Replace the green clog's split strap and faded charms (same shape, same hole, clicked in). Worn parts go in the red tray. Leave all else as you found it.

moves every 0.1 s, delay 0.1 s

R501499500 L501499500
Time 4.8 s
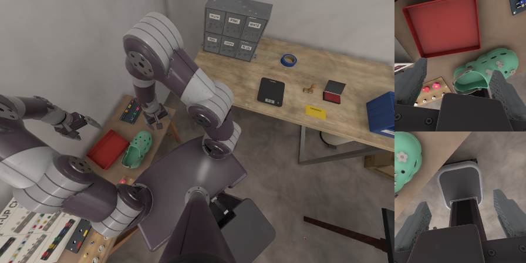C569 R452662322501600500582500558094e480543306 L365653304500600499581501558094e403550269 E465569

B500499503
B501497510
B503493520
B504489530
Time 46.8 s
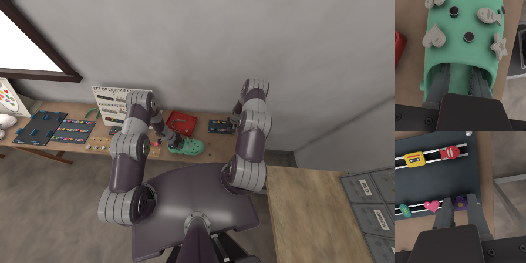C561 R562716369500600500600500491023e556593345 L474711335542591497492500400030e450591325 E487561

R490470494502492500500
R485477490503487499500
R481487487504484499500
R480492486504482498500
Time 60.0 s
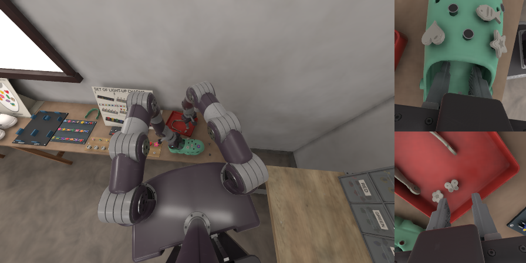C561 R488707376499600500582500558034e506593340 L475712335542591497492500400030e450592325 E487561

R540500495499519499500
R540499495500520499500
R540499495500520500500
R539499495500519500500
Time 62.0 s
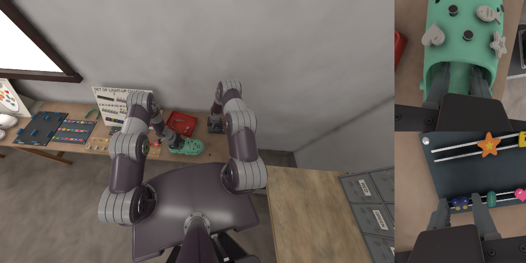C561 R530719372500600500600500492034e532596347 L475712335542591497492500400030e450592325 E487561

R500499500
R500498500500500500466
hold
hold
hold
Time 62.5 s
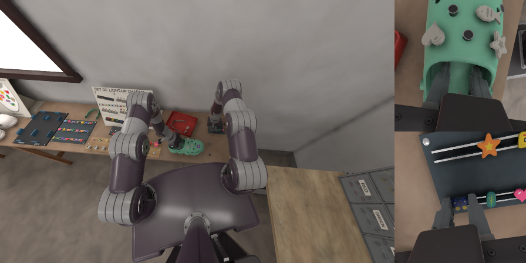C561 R530719372500600500600500492024e532596347 L475712335542591497492500400030e450592325 E487561

R500498499 L500500499
R500491499
R499482498500499500500
R496474496500495502500
R493472495499491504500
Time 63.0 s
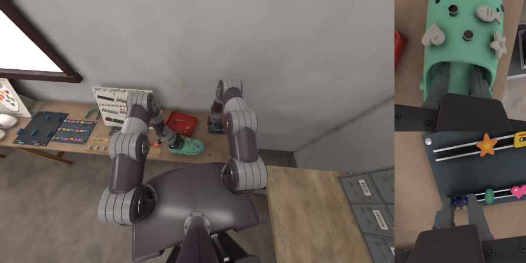C561 R530716372500600500600500492023e532593346 L474712335542591497492500400030e450592325 E487561

R491478493498487505500
R489485491497484506500
R488490490497482507500
R488493491498482507500
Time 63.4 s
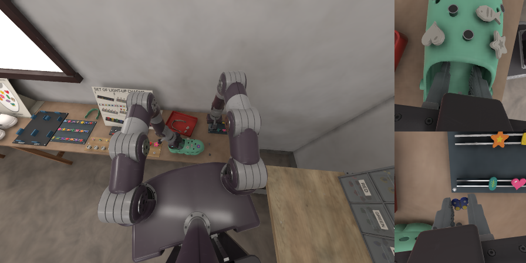C561 R526706369493600497599507511023e532584344 L475712335542591497492500400030e450592325 E487561

R488493491498482507500
R488493490497482507500
R488493489497482507500
R488493489498482507500
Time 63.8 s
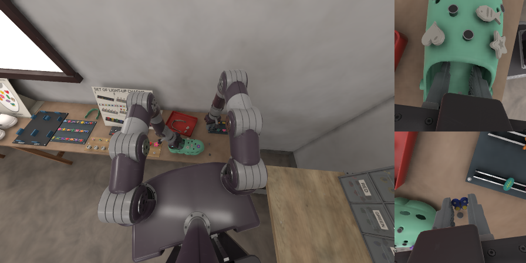C561 R521703365485598491591518537023e532582343 L475712335542591497492500400030e450592325 E487561

R488493490498483507500
R489493490497483507500
R489493490497482507500
R489492490498482507500
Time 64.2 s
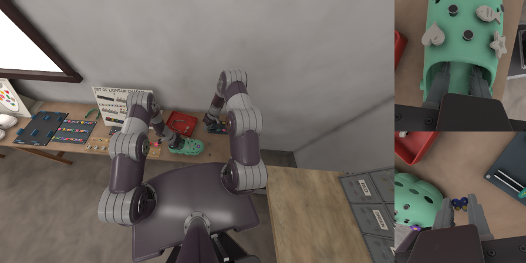C561 R516700361478596482576528558023e532582342 L475712335542591497492500400030e450592325 E487561

R489492489498482507500
R489493489497483507500
R489493489497483507500
R489493489498482507500
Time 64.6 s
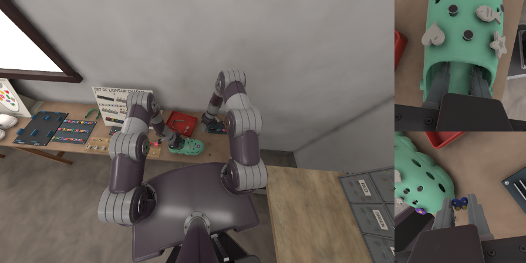C561 R511697357474593472554538575023e530582342 L475712335542591497492500400030e450592325 E487561

R489493489498482507500
R489493489497483507500
R488494489497483507500
R487496488497483506500
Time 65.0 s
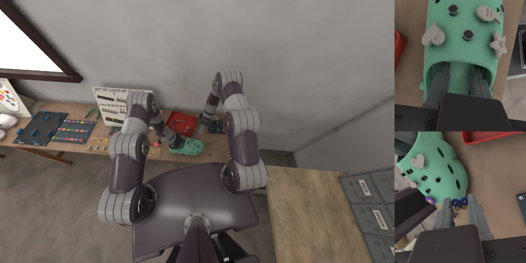C561 R506694353474589462528545585023e527582342 L475712335542591497492500400030e450592325 E487561

R485500486496486505500
R483505485496489504500
R483510485496494501500
R484511487496499499500
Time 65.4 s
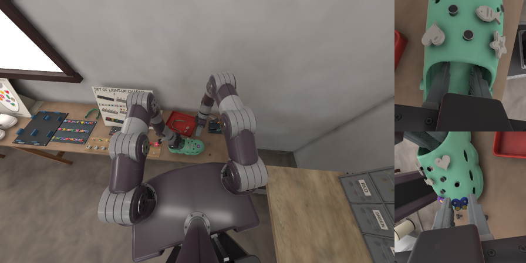C561 R500694347476584451506551586023e522586342 L475712335542591497492500400030e450592325 E487561

R490507492
R497502497
R500499499500500500500
hold
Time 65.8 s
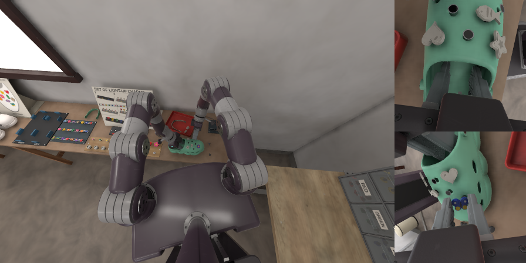C561 R496698344478582448505554584023e518589342 L475712335542591497492500400030e450592325 E487561

hold
R500505499
R499510498
R499510496
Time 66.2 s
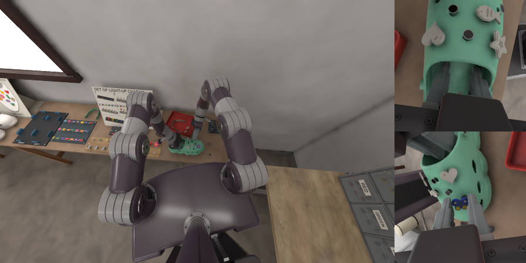C561 R496699344478582448505554584023e518590342 L475712335542591497492500400030e450592325 E487561

R498507495
R499503496
hold
hold
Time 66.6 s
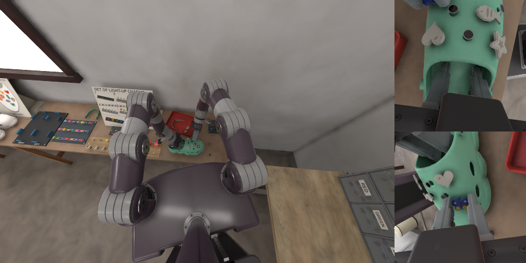C561 R495702343478582448505554584023e517593342 L475712335542591497492500400030e450592325 E487561

R499504495
R498506494
R498506494
hold
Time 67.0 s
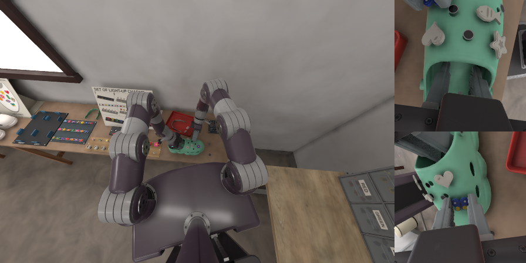C561 R495702343478582448505554584023e517593342 L474712335542591497492500400030e450592325 E487561

R500501497
R501497500
R501496501
hold
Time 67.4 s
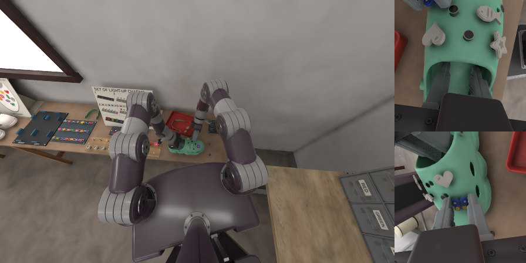C561 R495702343478582448505555584023e518593342 L475712335542591497492500400030e450592325 E487561

hold
hold
R501499500
R500500499501500500511
R500500498
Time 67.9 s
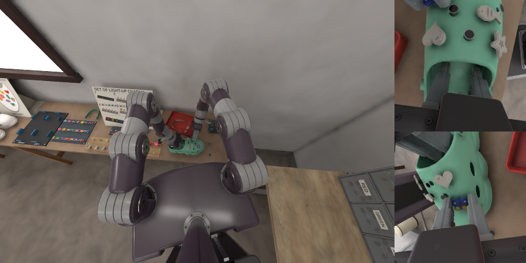C561 R495702343478582447505555584023e517593343 L475712335542591497492500400030e450592325 E487561

hold
hold
R500499500
R501495502502500499500
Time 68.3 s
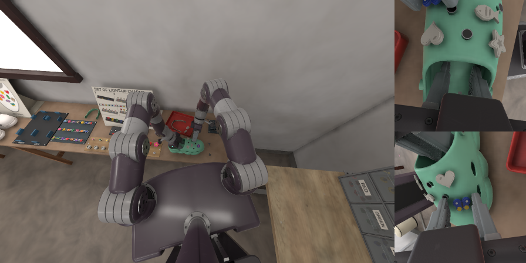C561 R495702343478582448505554584034e517593342 L475712335542591497492500400030e450592325 E487561

R502490502505499498500
R502490500509497494500
R502493497512496491500
R501494495515497490500
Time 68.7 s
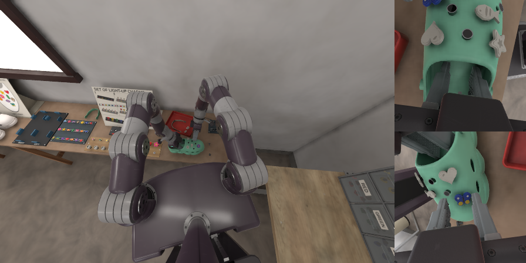C561 R496699343484588456506545589034e516587340 L474712335542591497492500400030e450592325 E487561

R500494494516497490500
R500494493517497491500
R500493492518498493500
R499492491518500496500
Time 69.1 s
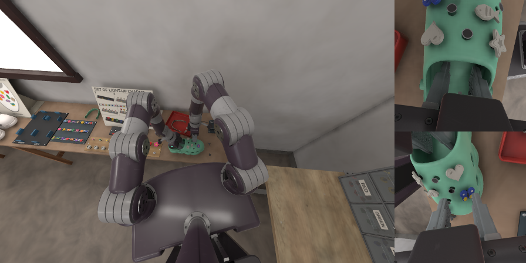C561 R496697341498598479506521598034e509576332 L475712335542591497493500400030e450592325 E487561

R498491489518500499500
R496491489514500503500
R496492491510500505500
R498493493508500505500
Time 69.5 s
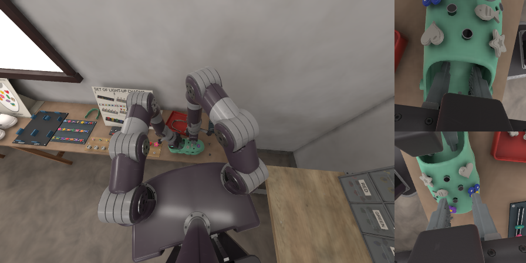C561 R495693337497600503507498600034e505568324 L475712335542591497493500400030e450592325 E487561

R498493493508500505500
R497492490508499508500 L500501498
R495491487508498512500 L500502498
R494494487506497513500 L500503498
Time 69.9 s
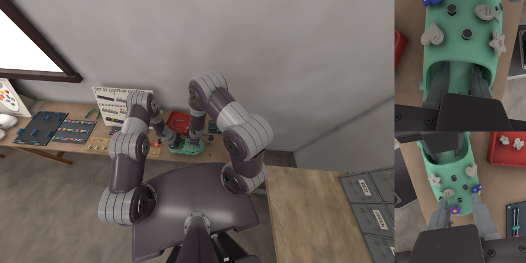C561 R494691335490598514507487599034e507565316 L475712335542591497492500400030e450592325 E487561

R494498489502496513500 L500504498
R496506493501497509500
R499516496501499504500
R500515498
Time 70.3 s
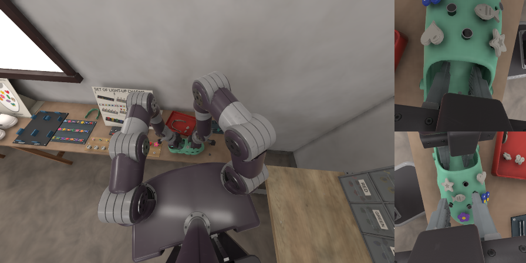C561 R492690330472594519505482598034e510567317 L474712335542591497492500400030e450592326 E487561

hold
R500500499501500500500
hold
Re514501481
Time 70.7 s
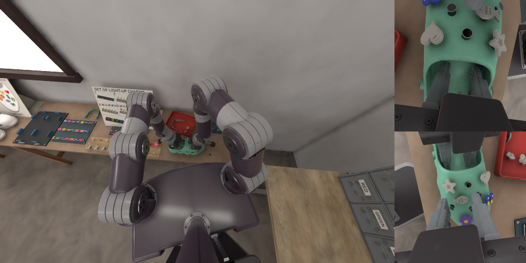C561 R492694330471594520505481598034e509571318 L474712335542591497492500400030e450592326 E487561

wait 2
R501505500500498500500
R501511501
R500512502500499500500
R498509501500499500500
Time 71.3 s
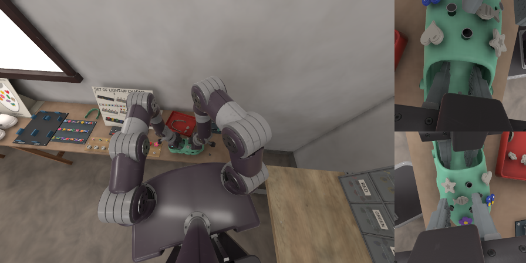C561 R492697330471594519503481598034e508573320 L474712335542591497492500400030e450592326 E487561

R498505500
hold
hold
R501499499500500500466
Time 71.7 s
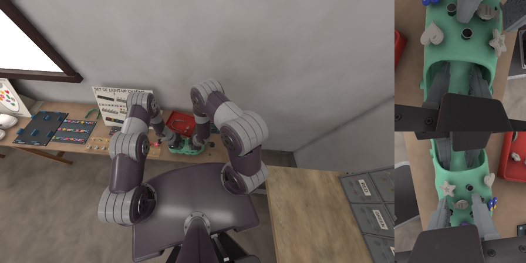C561 R491699331471594518503481598034e508576321 L474712335542591497492500400030e450592326 E487561

hold
hold
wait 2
R501495499
R502491498
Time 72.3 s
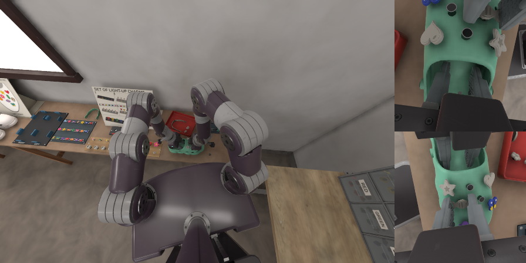C561 R491699331471594518503482598024e508576321 L474712335542591497492500400030e450592326 E487561

R503485500
R502482505
R499482514500504498500
R497483523500508496500
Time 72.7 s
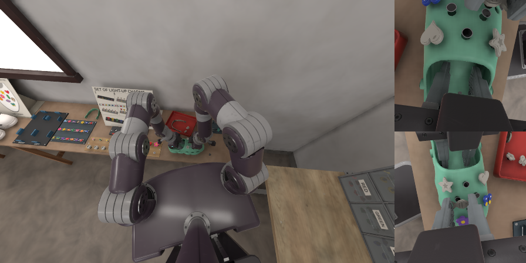C561 R492694332471594519503481598024e510571320 L474712335542591497492500400030e450592326 E487561

R497492528499511494500 L501501499
R497504531498514492500 L501500499
R496509533497516493500 L501499499
R495510534495517496500
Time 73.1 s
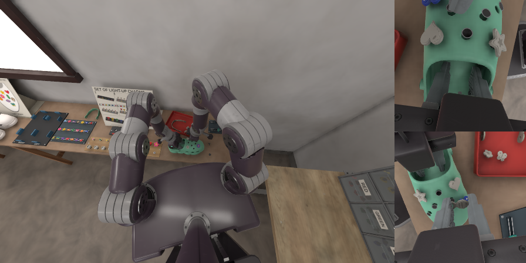C561 R491691343482596521517482597024e509568319 L474712335542591497492500400030e450592325 E487561

R495510535494517498500
R495510535494516499500 L501500499
R495510536493516499500
R495510535493517499500
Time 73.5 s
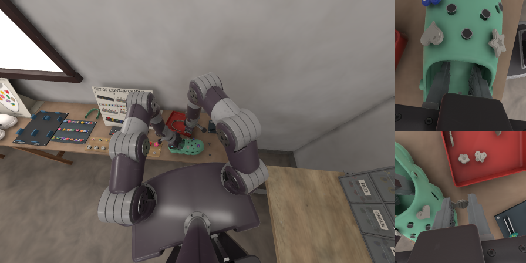C561 R489696357491598516537488592024e507575326 L474712335542591497492500400030e450592325 E487561

R495510534494517498500
R495511534494516498500
R495516533494515498500
R495521530495514498500
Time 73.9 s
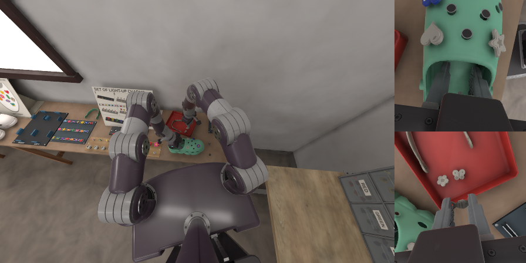C561 R486701374497600505561498579024e506587334 L474712335542591497492500400030e450592325 E487561

R497527519498510498500 L501501499
R499532509500505499500
R500530502
R500524499
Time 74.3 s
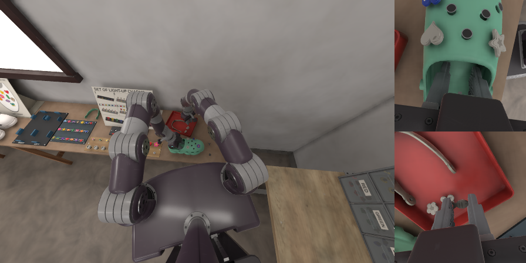C561 R484711383500600499572500569024e506606339 L474712334542591497493500400030e450592325 E487561

R500513499
hold
hold
hold
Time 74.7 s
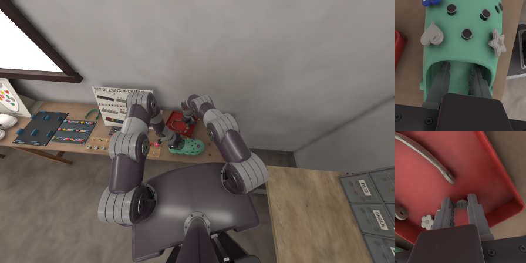C561 R484719383500600500573500569024e506612339 L474712335542591497493500400030e450592325 E487561

hold
hold
R501499499500500500510
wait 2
R500499499
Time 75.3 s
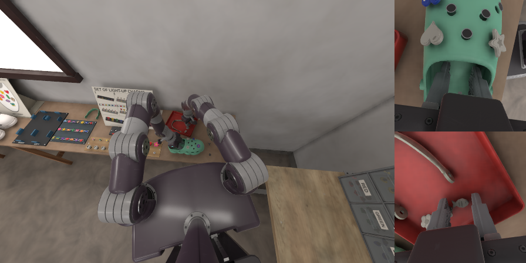C561 R485719383500600500573500569034e506612339 L475712335542591497492500400030e450592325 E487561

R500493499
R500482499
R508472499500502500500
R522468500500507500500
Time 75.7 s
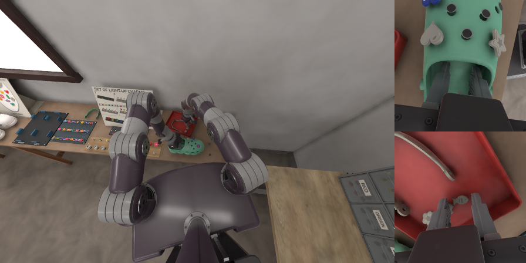C561 R484716383500600500573500569034e506609339 L475712335542591497492500400030e450592325 E487561

R538475501500511500500
R550488501499515500500
R556497502499517500500
R558500502500517500500
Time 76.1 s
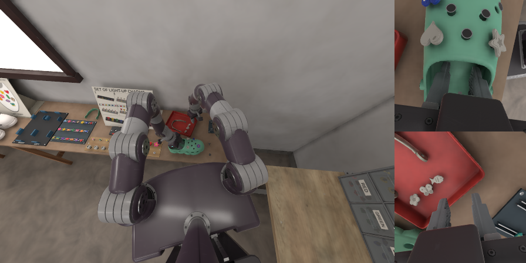C561 R499706384499600500582500557034e514596341 L475712335542591497492500400030e450592325 E487561

R558500501500517499500
R558499502500518499500
R558499502500518499500
R558499501500518499500
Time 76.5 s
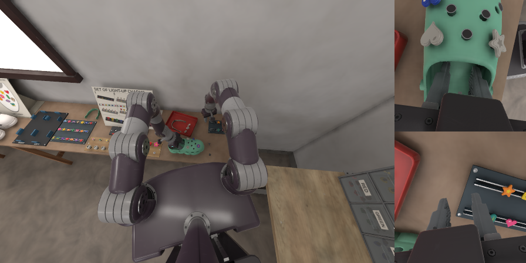C561 R523706385499600500594501534034e529593343 L474712335542591497492500400030e450592325 E487561

R558500501500517499500
R558500502500517499500
R556502502500517499500
R551505501500516500500
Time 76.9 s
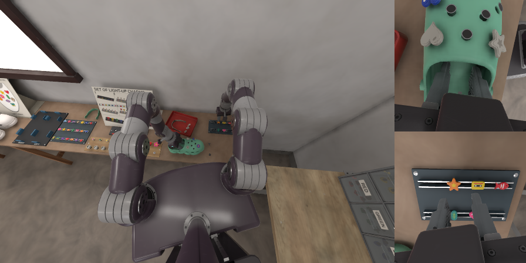C561 R548706386499600500600501508034e545593344 L474712335542591497492500400030e450592325 E487561

R537511500500511500500
R519518500500505499500
R506517499
R500509499
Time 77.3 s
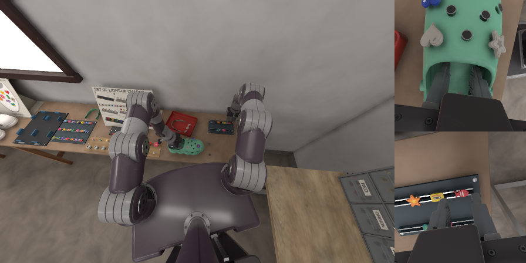C561 R563711387499600500600501492034e555600344 L474712335542591497492500400030e449592325 E487561

hold
hold
hold
R499505499
